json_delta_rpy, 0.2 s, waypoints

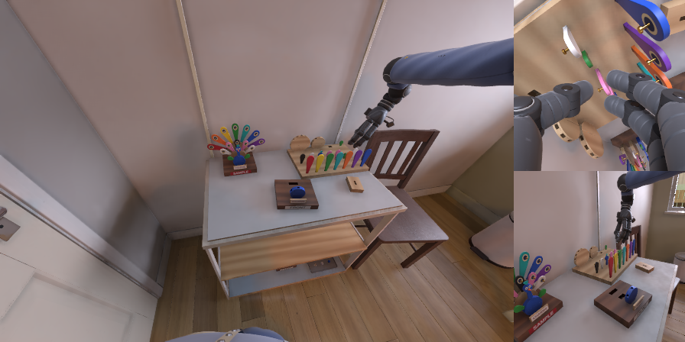R 931 -350 888, -23 45 -86, -92 18 34, 12, tips 0 -18 177, 15 17 178, -15 17 178. Base. Camera 142 7 1335, 74 12 -66, 15 -99 0

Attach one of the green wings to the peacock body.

{"arm": {"position": {"x": 8.8, "y": -1.6, "z": -26.6}, "rotation": {"roll": 0.4, "pitch": 0.7, "yaw": -1.0}, "thumb": {"thumb_x": 0.0, "thumb_y": -0.4, "thumb_z": -0.1}, "index": {"index_x": 0.0, "index_y": 0.1, "index_z": 0.1}, "middle": {"middle_x": 0.0, "middle_y": 0.4, "middle_z": 0.1}}}
